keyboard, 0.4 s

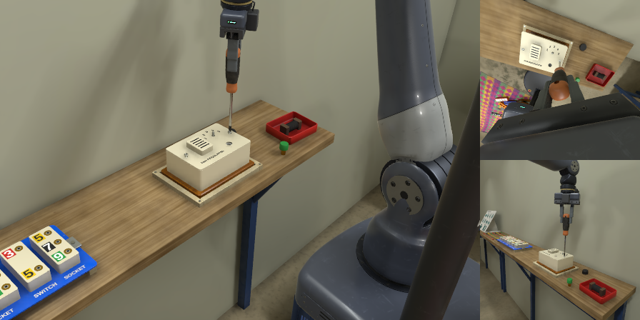R 7 464 1030, -1 100 0, 14 0 99, 31. Base. Camera 720, 2 57 82, 100 -4 0

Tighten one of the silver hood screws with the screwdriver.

> a1 r2 i1 q48 x9
